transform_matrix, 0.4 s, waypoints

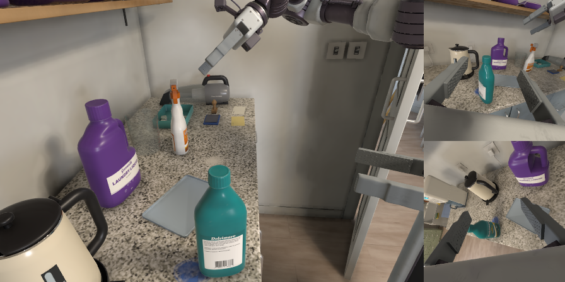R 446 -487 1286, 81 -10 -57, -39 -83 -40, 94. L 465 -110 1209, 41 -91 1, -90 -40 -18, 94. Camera 806 1 1426, -52 -70 -49, -79 61 -4
right matrix: 0.437 -0.388 0.812 0.446 -0.548 -0.830 -0.102 -0.487 0.714 -0.400 -0.575 1.286; gripper: 0.094
left matrix: -0.173 -0.896 0.409 0.465 -0.065 -0.404 -0.912 -0.110 0.983 -0.184 0.012 1.209; gripper: 0.094

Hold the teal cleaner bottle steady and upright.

right matrix: 0.322 -0.578 0.750 0.486 -0.717 -0.666 -0.205 -0.479 0.618 -0.472 -0.629 1.275; gripper: 0.090
left matrix: -0.091 -0.766 0.636 0.482 -0.054 -0.634 -0.772 -0.169 0.994 -0.105 0.016 1.143; gripper: 0.091
